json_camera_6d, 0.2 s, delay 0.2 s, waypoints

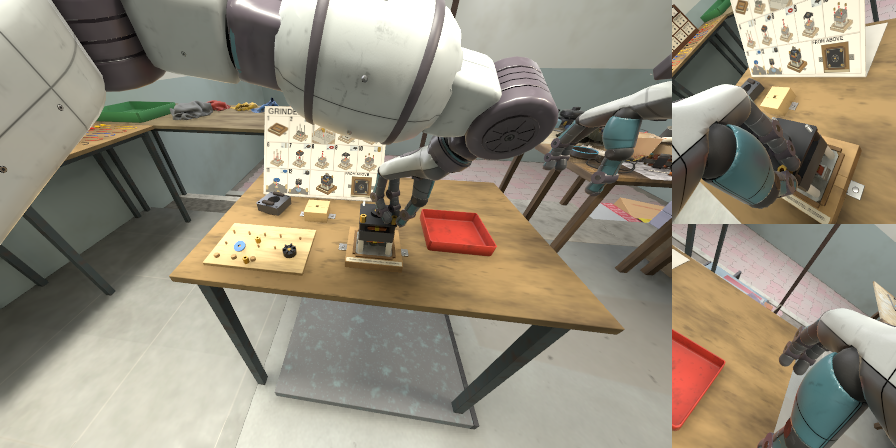R 489 -105 459, 0 79 61, 13 -60 79, 90, tips 22 3 153, 34 113 155, 9 113 154. L 129 -16 474, -1 79 61, 68 45 -58, 2, tips 22 -47 153, 34 -68 155, 9 -73 155. Base. Head 4 38. Camera 418, 0 -79 -61
{"right": {"position": [0.489, -0.105, 0.459], "rotation": [-0.992, -0.077, 0.101, 0.126, -0.602, 0.788], "gripper": 0.090, "thumb": [0.022, 0.003, 0.153], "index": [0.034, 0.113, 0.155], "middle": [0.009, 0.113, 0.154]}, "left": {"position": [0.129, -0.016, 0.474], "rotation": [0.737, -0.409, 0.537, 0.676, 0.454, -0.581], "gripper": 0.002, "thumb": [0.022, -0.047, 0.153], "index": [0.034, -0.068, 0.155], "middle": [0.009, -0.073, 0.155]}, "base": [0.000, 0.000, 0.000], "head": [0.075, 0.661]}

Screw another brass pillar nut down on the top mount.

{"right": {"position": [0.487, -0.105, 0.457], "rotation": [-0.991, -0.079, 0.108, 0.134, -0.612, 0.780], "gripper": 0.090, "thumb": [0.022, 0.003, 0.153], "index": [0.034, 0.114, 0.155], "middle": [0.009, 0.113, 0.154]}, "left": {"position": [0.124, -0.016, 0.471], "rotation": [0.986, 0.105, -0.133, -0.169, 0.605, -0.778], "gripper": 0.000, "thumb": [0.022, -0.056, 0.151], "index": [0.033, -0.062, 0.153], "middle": [0.008, -0.068, 0.152]}, "base": [0.000, 0.000, 0.000], "head": [0.074, 0.661]}
